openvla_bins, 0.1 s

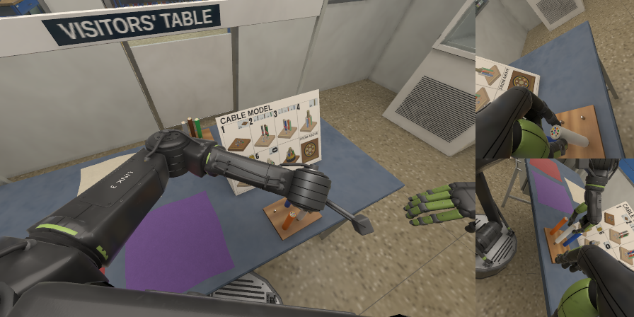R 470 150 399, 0 64 77, -98 -14 11, 96, tips 15 -12 123, 21 106 124, 4 106 125, -13 107 122, -28 104 102. L 206 130 502, 0 65 76, -67 57 -48, 7, tips 15 -30 124, 16 -60 125, 7 -44 63, -10 -41 57, -22 -41 51. Base. Head 5 50. Camera 1405, 0 -64 -77

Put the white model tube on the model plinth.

128 128 128 128 128 128 255 128 128 128 128 128 128 128 128 128 128 128 128 128 128 128 128 121 120 128 128 128 0 128 128 128 128 128 128 128 128 128 128 128 128 128 127 128 128 128 128 128 128
